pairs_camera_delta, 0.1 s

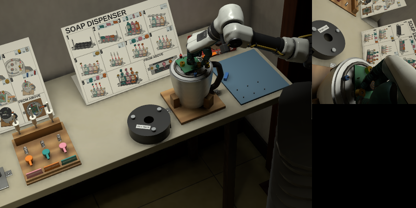R 146 -139 1769, 10 58 81, -99 0 12, 4, tips 13 33 124, 16 60 125, 7 45 63, -10 43 56, -22 42 51. Base. Camera 2150, -7 -71 -70

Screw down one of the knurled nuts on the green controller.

position x=+0 y=+0 z=+0 rotation rx=+0.1 ry=+0.3 rz=+0.1 grip=-4 thumb thumb_x=+4 thumb_y=+10 thumb_z=-3 index index_x=+1 index_y=-7 index_z=-3 middle middle_x=+0 middle_y=+0 middle_z=+0 ring ring_x=+0 ring_y=+0 ring_z=+0 little little_x=+1 little_y=+0 little_z=+0 | base forward=+0 left=+0 turn_left=+0.0
